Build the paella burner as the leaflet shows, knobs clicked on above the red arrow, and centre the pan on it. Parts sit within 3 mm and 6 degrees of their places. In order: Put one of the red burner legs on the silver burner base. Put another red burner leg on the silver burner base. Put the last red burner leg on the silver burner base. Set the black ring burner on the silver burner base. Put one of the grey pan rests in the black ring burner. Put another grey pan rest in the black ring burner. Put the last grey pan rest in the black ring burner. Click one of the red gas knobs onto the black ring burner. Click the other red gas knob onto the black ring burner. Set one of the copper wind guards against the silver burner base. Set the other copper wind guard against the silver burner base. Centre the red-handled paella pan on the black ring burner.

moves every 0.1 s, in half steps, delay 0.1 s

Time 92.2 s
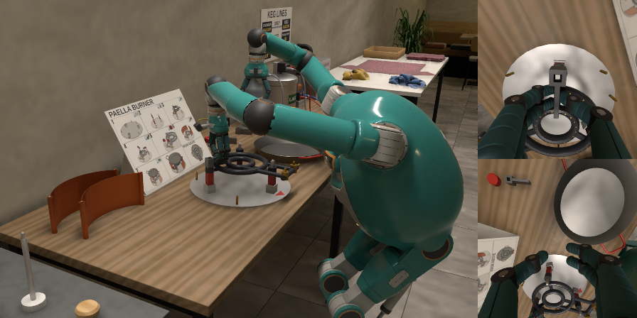C520 R517604697501600502600499492027t500477645i512521646m488521646e568573742 L484633613502600496448505585001t500509644i512491646m488491646e516580549

hold
R489510517500516500500t500502500i500499500m500499500 L500504500499502497500t500485493i500513494m500512494
R478518537500534500500t500508497i500494498m500494498 Lt500500501i500500501m500501500
R470526552500546500500t500503499i500498499m500498499 Lt500502500i500499500m500499500
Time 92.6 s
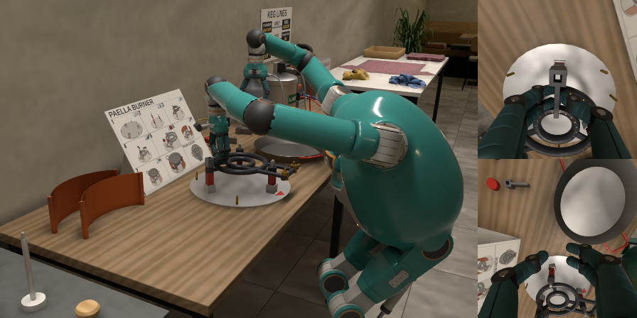C520 R515605699501600502599499483026t500478645i512521646m488521646e568574742 L484633613503600495449506586002t500510644i512490646m488490646e516581550

R464528561500554500500t500509497i500492498m500493498 L500506500t500503500i500498500m500498500
R463530565500558500500t500500501i500500501m500500501 Lt500503499i500497499m500497499
R463532565499558502500t500506498i500495499m500496499 L500498500t500507500i500493500m500493500
R465534563499558502500t500495503i500504502m500504502 L505474498t500507500m500493500
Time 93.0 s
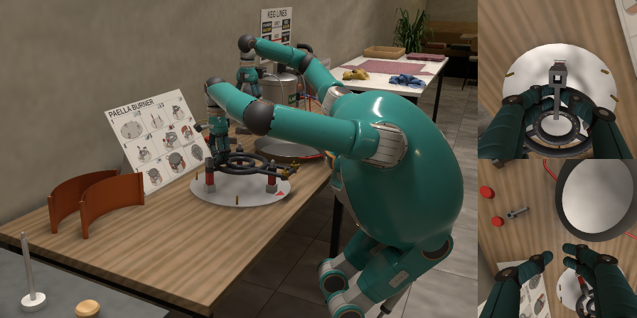C520 R508612712502600501584499445015t500484643i512516645m488516645e570576744 L484634613503600495449506586008t500513645i512488646m488488646e516581550

R465536563502558501500t500495502m500503501 L511450494t500505501
R467538560502558501500 L517432481
R465542559502558501500 L519420465500502500500
R468546556501558503500i500501500 L517418449500504500500e521454455
